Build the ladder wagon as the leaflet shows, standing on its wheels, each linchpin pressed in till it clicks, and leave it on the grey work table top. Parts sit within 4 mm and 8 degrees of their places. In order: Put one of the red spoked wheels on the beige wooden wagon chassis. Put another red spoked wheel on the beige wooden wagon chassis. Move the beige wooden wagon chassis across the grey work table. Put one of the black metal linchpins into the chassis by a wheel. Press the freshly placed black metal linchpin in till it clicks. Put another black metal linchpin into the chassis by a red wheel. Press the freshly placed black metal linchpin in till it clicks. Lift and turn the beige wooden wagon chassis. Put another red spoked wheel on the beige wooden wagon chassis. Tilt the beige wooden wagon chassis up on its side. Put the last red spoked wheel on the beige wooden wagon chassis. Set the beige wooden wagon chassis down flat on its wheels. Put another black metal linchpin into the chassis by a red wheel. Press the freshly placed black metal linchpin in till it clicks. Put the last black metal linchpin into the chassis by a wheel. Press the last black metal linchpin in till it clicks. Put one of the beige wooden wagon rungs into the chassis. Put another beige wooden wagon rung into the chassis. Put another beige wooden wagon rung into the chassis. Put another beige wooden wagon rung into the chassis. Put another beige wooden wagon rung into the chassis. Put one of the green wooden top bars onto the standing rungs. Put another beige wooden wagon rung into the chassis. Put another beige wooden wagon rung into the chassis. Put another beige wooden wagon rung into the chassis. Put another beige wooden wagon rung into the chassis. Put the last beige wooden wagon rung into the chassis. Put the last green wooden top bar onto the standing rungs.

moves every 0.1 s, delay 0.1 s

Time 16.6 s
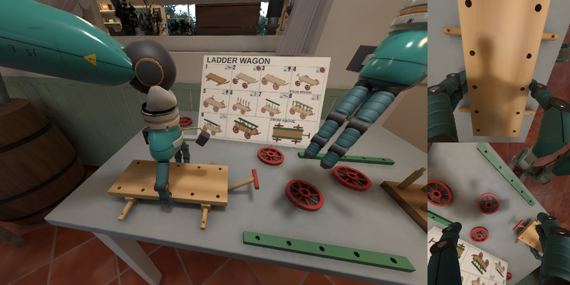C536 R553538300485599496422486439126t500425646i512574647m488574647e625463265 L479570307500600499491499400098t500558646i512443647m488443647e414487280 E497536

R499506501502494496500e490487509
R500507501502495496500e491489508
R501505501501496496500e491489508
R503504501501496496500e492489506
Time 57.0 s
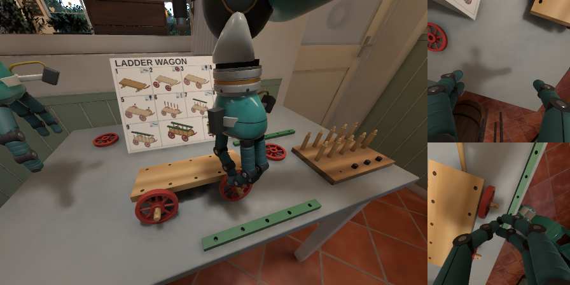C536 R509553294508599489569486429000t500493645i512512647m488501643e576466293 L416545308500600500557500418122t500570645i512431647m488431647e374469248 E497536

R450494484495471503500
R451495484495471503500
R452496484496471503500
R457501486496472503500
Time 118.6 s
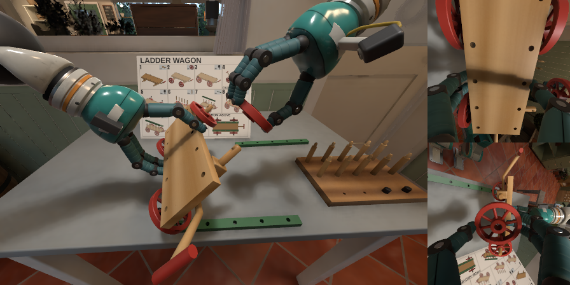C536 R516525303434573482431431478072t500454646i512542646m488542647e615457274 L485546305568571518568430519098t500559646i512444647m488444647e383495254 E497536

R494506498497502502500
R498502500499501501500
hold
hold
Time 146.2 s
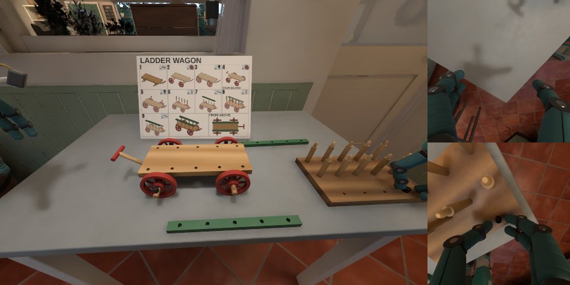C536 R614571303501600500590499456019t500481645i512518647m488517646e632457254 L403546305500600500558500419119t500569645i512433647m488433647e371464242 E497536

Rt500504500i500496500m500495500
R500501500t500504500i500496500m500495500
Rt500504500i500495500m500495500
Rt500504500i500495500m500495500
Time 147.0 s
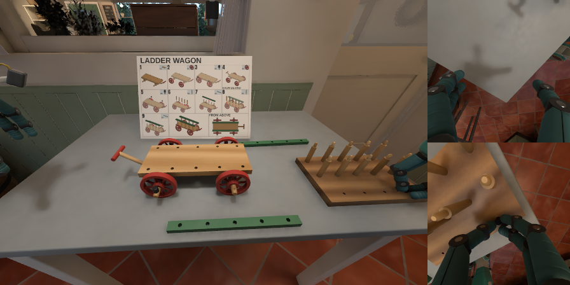C536 R614572303500600500590500456004t500487645i512511647m488506646e631458255 L403546306500600500558500419119t500569645i512433647m488433647e371464242 E497536

R500499500t500515493i500486494m500491496
R499489499t500513494
R497478500500499500500i500484493
R483474499500498500500
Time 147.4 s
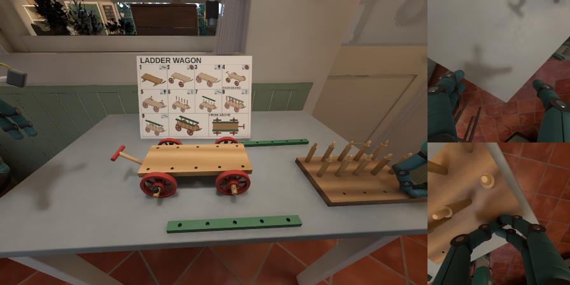C536 R614570302501600500590499456000t500491644i512511647m488500643e632457254 L403546306500600500558500419119t500569645i512433647m488433647e371464242 E497536

R468476498500497499500
R456483497500496499500
R449491497500496499500e489495517
R447495496500496499500e485497523
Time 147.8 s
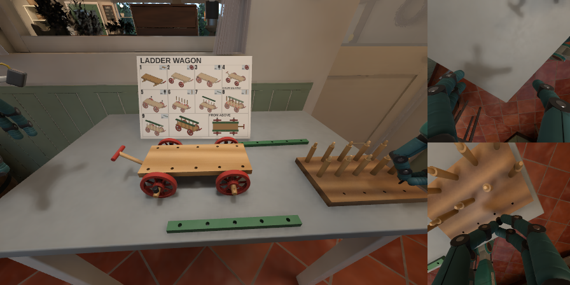C536 R602560302502600501592499460000t500491644i512511647m488500643e631452253 L403546306500600500558500419119t500569645i512433647m488433647e371464242 E497536

R447495496500496499500e483499525
R447495496500497500500e480500527
R447495496500497500500e477500528
R447494496500496499500e473501529
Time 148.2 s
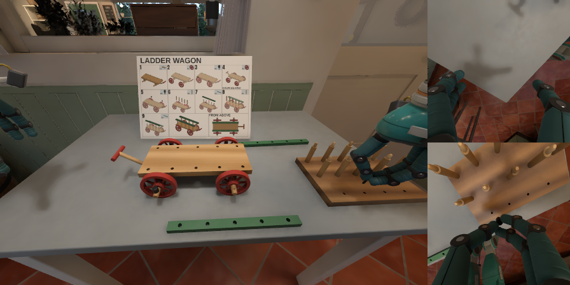C536 R578557300503600501594497465000t500491644i512511647m488500643e624452264 L403546306500600500558500419119t500569645i512433647m488433647e371464242 E497536

R447495496500496499500e470502529
R448495496500496500500e466502529
R447495496500496500500
R447495496500497499500
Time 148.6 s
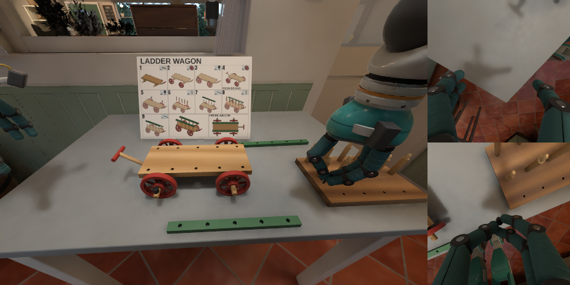C536 R555555298505600502595496471000t500491644i512511647m488500643e610453277 L403546306500600500558500419119t500569645i512433647m488433647e371464242 E497536

R448494496500497499500t500511495i500483492
R448494496500496500500e455501521
R448495496500496500500
R449499497500496499500
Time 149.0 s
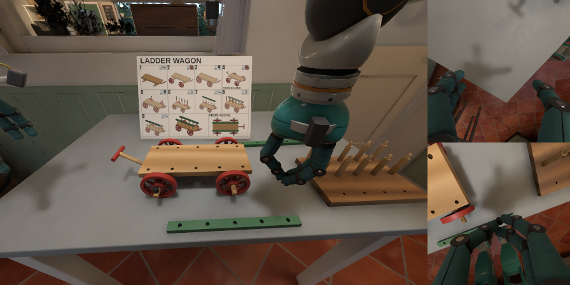C536 R532553296506600502597495476000t500491644i512511647m488500643e592454288 L403546306500600500558500419119t500569645i512433647m488433647e371464242 E497536

R454504499500496499500
R470512502501497499500
R486518503501498500500
R496513502
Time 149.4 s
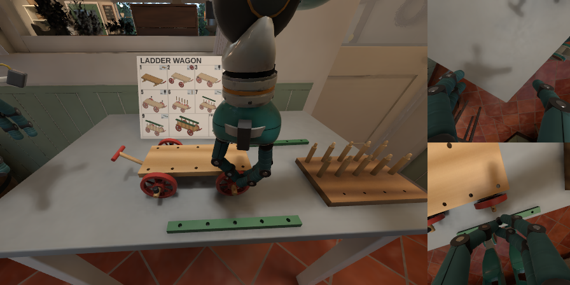C536 R513555295508600503598493481000t500491644i512511647m488500643e574458293 L403546306500600500558500419119t500569645i512433647m488433647e371464242 E497536

R500504502
hold
hold
hold
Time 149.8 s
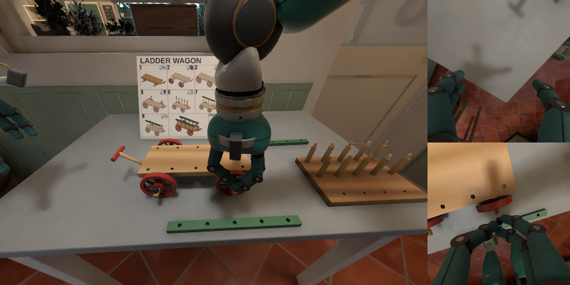C536 R512558296508600504598493482000t500491644i512511647m488500643e572460294 L403546306500600500558500419119t500569645i512433647m488433647e371464242 E497536

R500501501500500499500
R500503503500500498500
R499504504500500498500
R499504504500500498500
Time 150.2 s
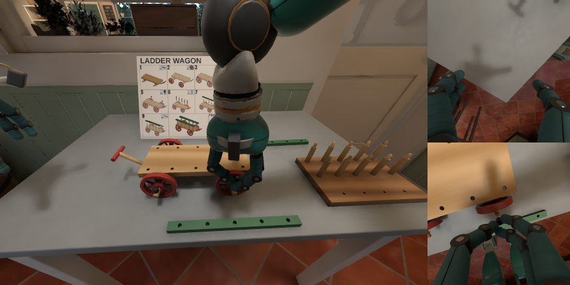C536 R512559297510599504598491482000t500491644i512511647m488500643e571461294 L403546306500600500558500419119t500569645i512433647m488433647e371464242 E497536

R500504504500500498500
R500504503
R500504502
R500503501
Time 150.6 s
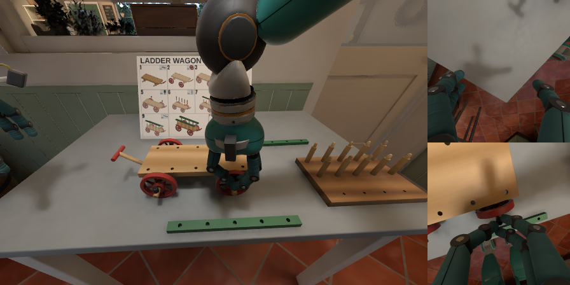C536 R512561298511599504598489482000t500491644i512511647m488500643e569462294 L403546306500600500558500419119t500569645i512433647m488433647e371464242 E497536

R500503500
R500502500t500510496i500482492
R500502500
R500502500
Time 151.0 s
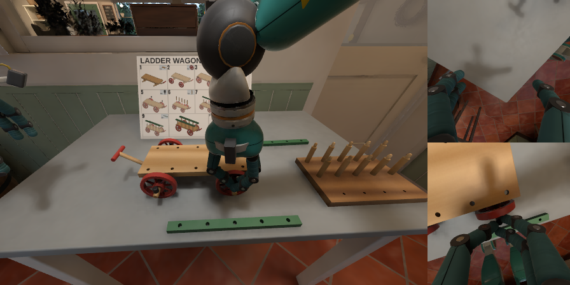C536 R512562298511599504598489482000t500491644i512510647m488500643e569463294 L403546306500600500558500419119t500569645i512433647m488433647e371464242 E497536

R500504500
R500505500
R500500500
hold
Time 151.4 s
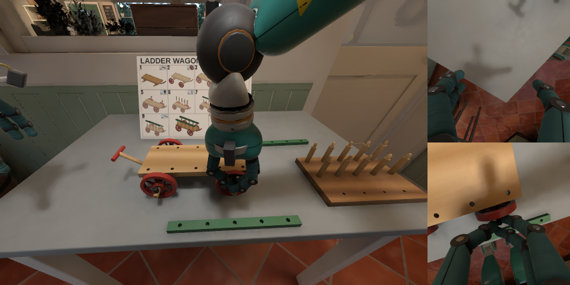C536 R512563298511599504598490482000t500491644i512510647m488500643e569464294 L403546306500600500558500419119t500569645i512433647m488433647e371464242 E497536

hold
hold
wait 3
R501501500
R501502500501500499500
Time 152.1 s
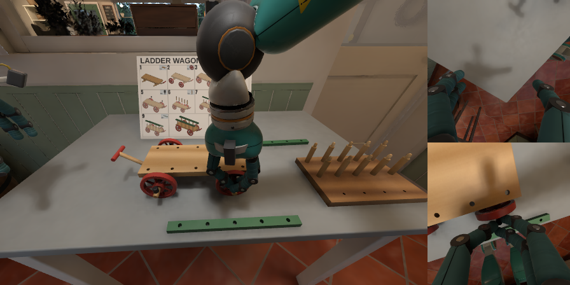C536 R512562298511599504598490482000t500491645i512510647m488500643e569463294 L403546306500600500558500419119t500569645i512433647m488433647e371464242 E497536

R501503500
R501503500
R501504500
R501505500
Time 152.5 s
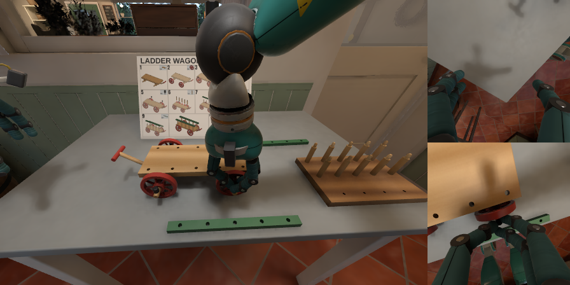C536 R512563299512599505598489482000t500491644i512510647m488500643e568464294 L403546306500600500558500419119t500569645i512433647m488433647e371464242 E497536

R501505500
R501503501
R501503500
hold
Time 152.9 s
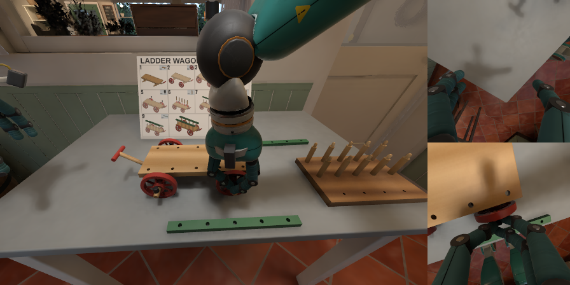C536 R512564299512599505598489482000t500491644i512510647m488500643e568464294 L403546306500600500558500419119t500569645i512433647m488433647e371464242 E497536

hold
Rt500509496i500485493
R501502500t500504498i500493497m500499499
Rt500499500i500501500m500501500
Rt500498500i500502500m500502500
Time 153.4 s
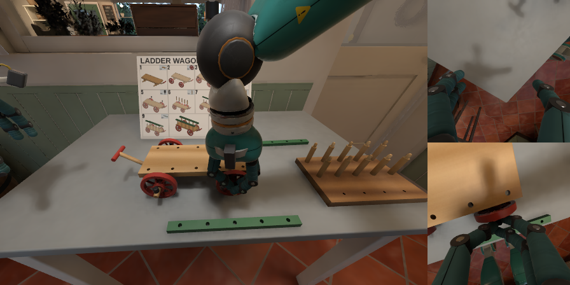C536 R512564299512599505598489482000t500490644i512510647m488500643e568464294 L403546306500600500558500419119t500569645i512433647m488433647e371464242 E497536

Rt500497500i500503500m500503500
R500501500t500496500i500503500m500504500
Rt500492501i500506500m500512502
R500499500t500491501m500513503
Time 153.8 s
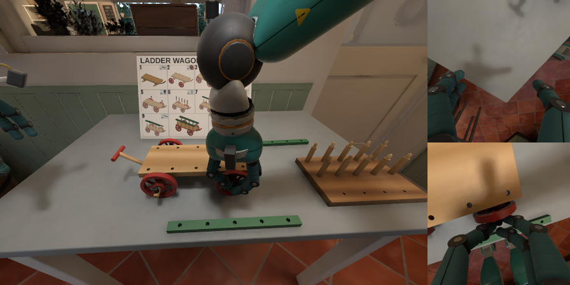C536 R513564298512599505598489482004t500487644i512514647m488503643e568465294 L403546306500600500558500419119t500569645i512433647m488433647e371464242 E497536

R500493500t500496501i500503500m500511503
R499486500m500507502
R497487499499496503500
R495492497498492506500
